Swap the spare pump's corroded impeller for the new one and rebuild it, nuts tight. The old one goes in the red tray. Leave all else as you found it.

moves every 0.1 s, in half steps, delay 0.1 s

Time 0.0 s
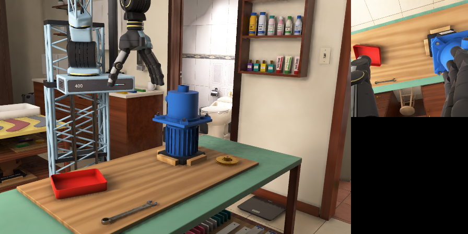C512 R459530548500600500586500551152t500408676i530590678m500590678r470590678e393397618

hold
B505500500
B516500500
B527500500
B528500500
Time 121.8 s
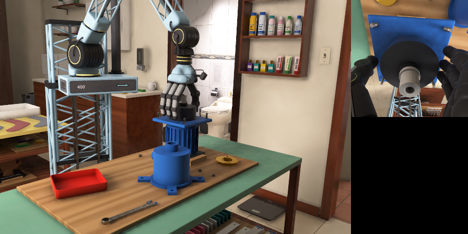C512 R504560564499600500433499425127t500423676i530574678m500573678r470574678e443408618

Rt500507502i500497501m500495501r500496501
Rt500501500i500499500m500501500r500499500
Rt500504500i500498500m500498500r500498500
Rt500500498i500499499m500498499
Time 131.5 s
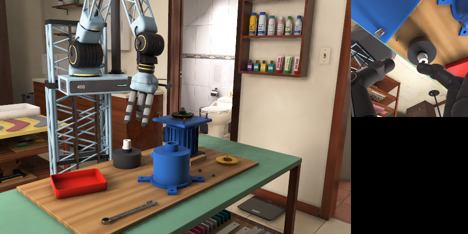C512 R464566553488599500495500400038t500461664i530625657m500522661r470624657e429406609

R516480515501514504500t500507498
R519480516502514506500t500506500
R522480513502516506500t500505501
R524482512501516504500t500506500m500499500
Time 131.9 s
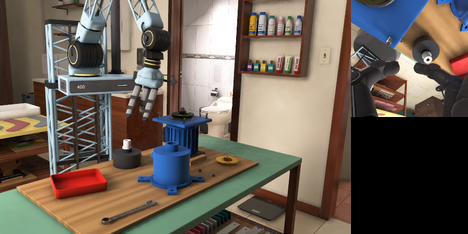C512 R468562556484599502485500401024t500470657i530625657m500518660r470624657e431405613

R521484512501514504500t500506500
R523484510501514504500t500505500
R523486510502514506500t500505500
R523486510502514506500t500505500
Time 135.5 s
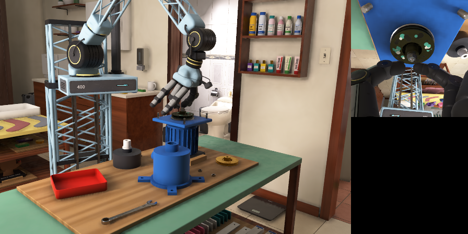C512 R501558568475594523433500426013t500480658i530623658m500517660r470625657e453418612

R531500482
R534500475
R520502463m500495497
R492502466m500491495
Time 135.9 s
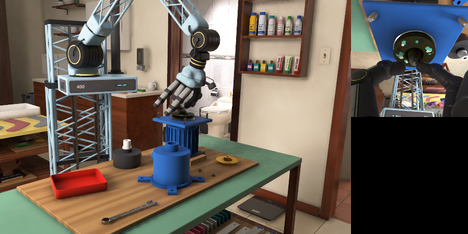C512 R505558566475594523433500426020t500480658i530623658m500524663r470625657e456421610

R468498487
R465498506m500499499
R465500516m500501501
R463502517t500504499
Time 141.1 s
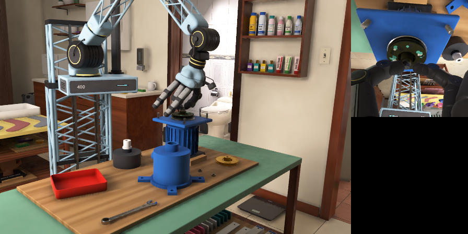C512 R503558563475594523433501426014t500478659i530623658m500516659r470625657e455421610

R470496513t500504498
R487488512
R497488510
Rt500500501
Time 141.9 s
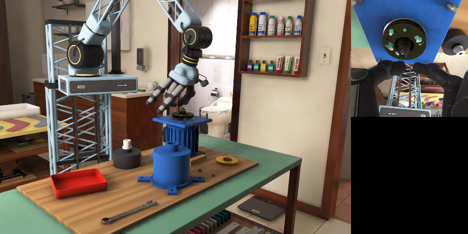C512 R497556566475594523433500426012t500481658i530623658m500516660r470625657e451416612

R538512511t500500499
R533504491
R530498480
R533502478
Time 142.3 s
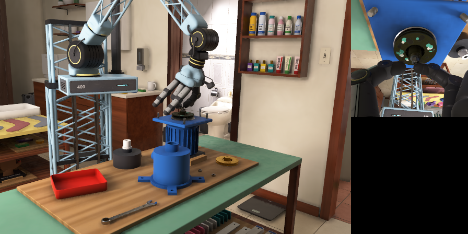C512 R503558568474594523433500426014t500481658i530623658m500519660r470625657e455419611

R515506474500498500500
R487502472m500492497
R466498485
R466498505m500499499
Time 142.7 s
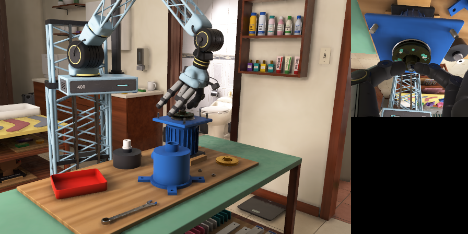C512 R506558562474594523434500425013t500481657i530623658m500518660r470625657e456422609

R463500517m500501500
R466500518
R487502522t500503500
R517500530
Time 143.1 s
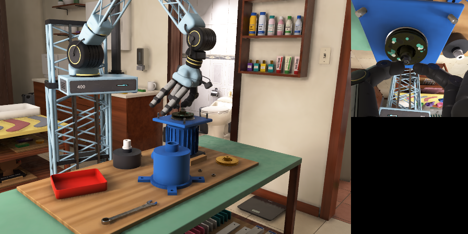C512 R500558565475594523434500425014t500479658i530623658m500517659r470625657e453418611

R532500516t500501500
R531500495
R530500480
R533502478m500498500
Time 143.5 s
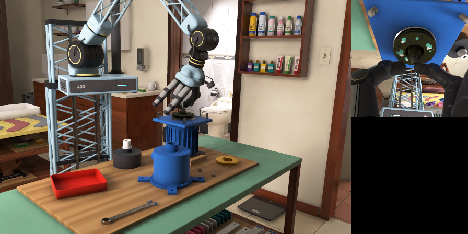C512 R503557567474594523433500425014t500481658i530623658m500519660r470625657e455419612

R515506474m500494499
R486504471m500492498
R466498485
R468498507m500499499
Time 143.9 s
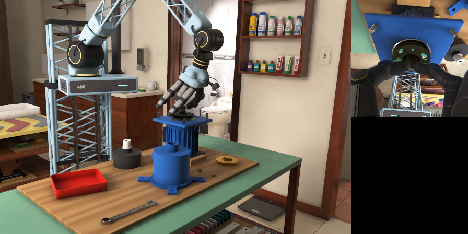C512 R506558562474594523434500425013t500481658i530623658m500517661r470625657e456422609

R463500517
R464500519m500501500
R487502522t500503499
R517502530
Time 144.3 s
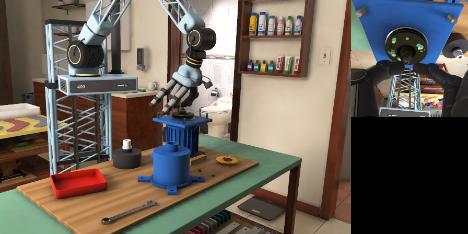C512 R500557565474594523434500425013t500479658i530623658m500516660r470625657e453418611

R532500516t500501500
R531500495
R530500480
R533502478
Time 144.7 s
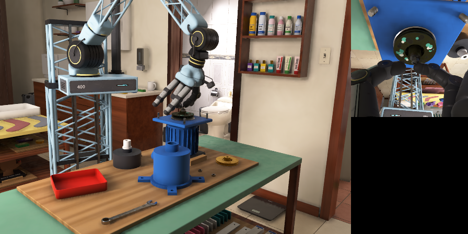C512 R503557567474594523433500425014t500481658i530623658m500519661r470625657e455419612

R514504475m500495498
R485502474m500493497
R466498485m500495498
R466500505m500499500
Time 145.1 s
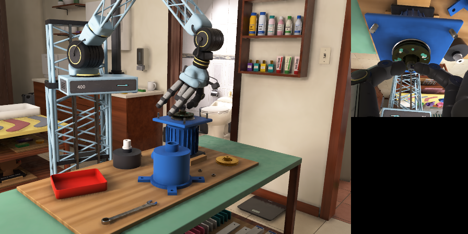C512 R506558562474594523434500425013t500481658i530623658m500518660r470625657e456422609

R465502516
R464502519
R485502524t500503499m500501500
R514502529t500503499
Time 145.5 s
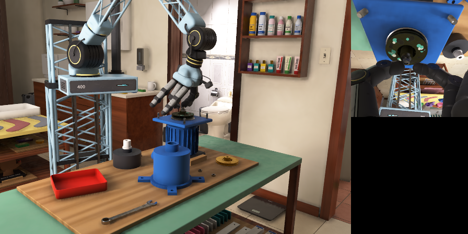C512 R500557565474594523434500425014t500479658i530623658m500516660r470625657e453418611

R532500516t500501499
R532500493
R530500480
R533500478t500499500
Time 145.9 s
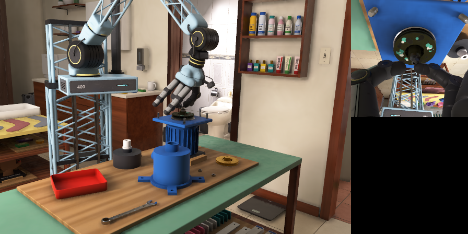C512 R504557567474594523433500425015t500481658i530623658m500520661r470625657e455419612

R512504476m500495499
R485502474m500493498
R466498485m500494498
R468498507m500499500
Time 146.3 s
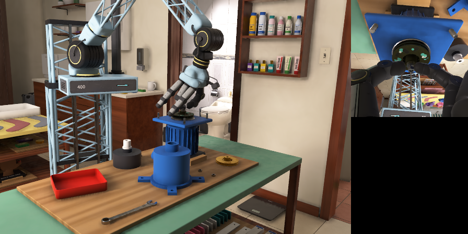C512 R506558562474594523434500425013t500481657i530623658m500518660r470625657e457422609

R464502519t500502500
R466502518t500503500
R487502522t500504500
R517500530
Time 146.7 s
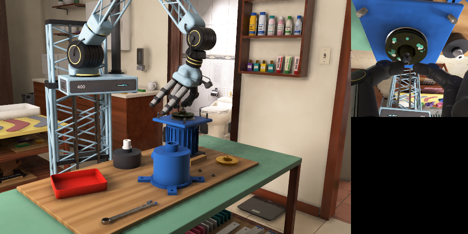C512 R500557565474594523434500425014t500479658i530623658m500516660r470625657e453418611

R533500518
R531500495t500499500
R530500480t500499500
R533502478
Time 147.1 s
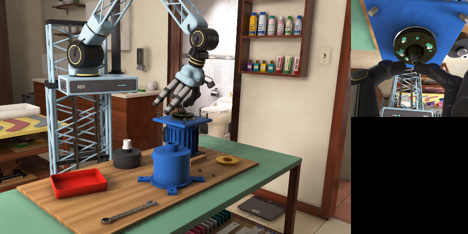C512 R504557567474594523433500425014t500482658i530623658m500520661r470625657e455419612

R512504476m500495498
R482502473m500493497
R466498485
R468498507m500499500e479484498
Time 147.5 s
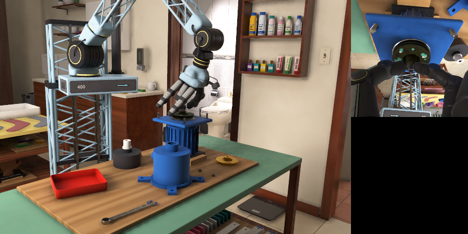C512 R506558562474594523434500425013t500481658i530623658m500518660r470625657e457422609

R468500517
R464500515
R472494513t500503499
R487488512
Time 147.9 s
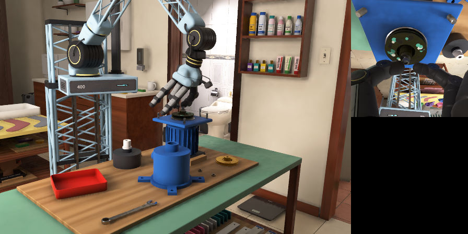C512 R500557564474594523434500425014t500479659i530623658m500516660r470625657e453418610

R497488510
hold
Rt500499500
Rt500499500
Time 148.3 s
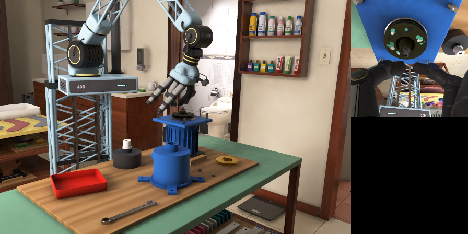C512 R498555566474594523434500425012t500481658i530623658m500517660r470625657e451416612

Rt500498500m500502500
R504500499499496498500t500495500m500505500
R510500497496492495500m500505500
R515500496493488490500m500504500
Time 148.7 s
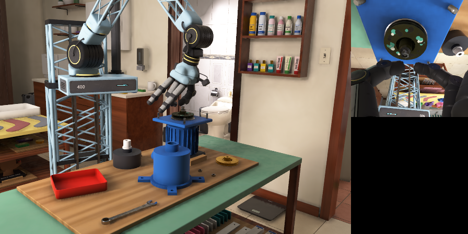C512 R499556566475594522435500424017t500478658i530623658m500519660r470625657e451416612

R516500495490486487500
R515502494490486487500
R515506494492488489500
R511510494493494490500
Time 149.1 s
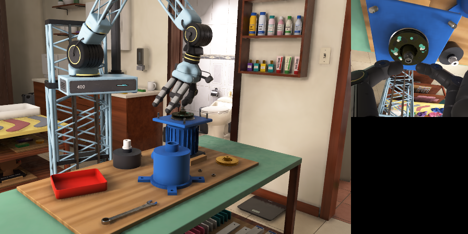C512 R502556564481597514443500418022t500476658i530623658m500522660r470625657e449414614

R506508495494498492500
R503504498
hold
R500500500499500498500
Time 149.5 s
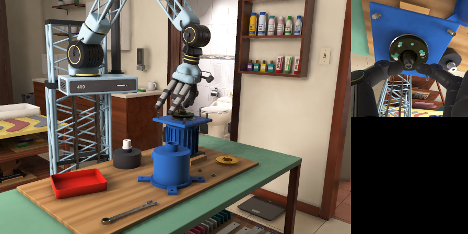C512 R504558564485598510444500417022t500476658i530623658m500522660r470625657e449413615

hold
hold
Rt500503500m500498500
Rt500507500m500495500
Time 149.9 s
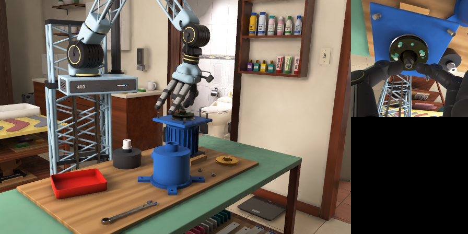C512 R504557564485598510444500417022t500476658i530623658m500522660r470625657e448413615

hold
Rm500495500
Rt500503500m500495500
Rt500498500m500495500
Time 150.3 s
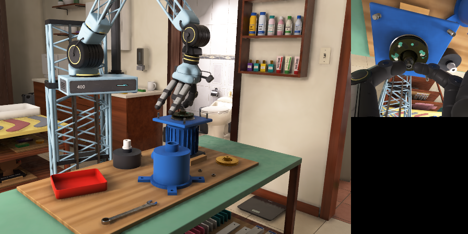C512 R504558564485598510444500417011t500482658i530623658m500517660r470625657e448413615

Rt500497500m500495500
Rt500499500m500499500
Rt500503498i500500499m500496497r500498502
Ri500498502r500495504
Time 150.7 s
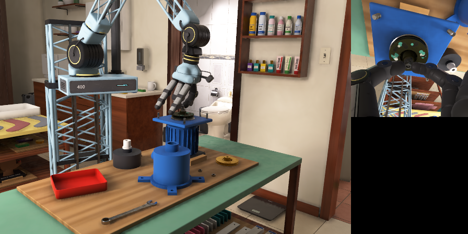C512 R504557564485598510444500417009t500480658i530623658m500513661r470625657e448413615

R500500500500498500500t500504498i500497503m500495497r500494505
R500500500500490500500i500498501m500496499
R500500500500482500500i500498501r500494505
R500498500500480500500i500498501r500494505
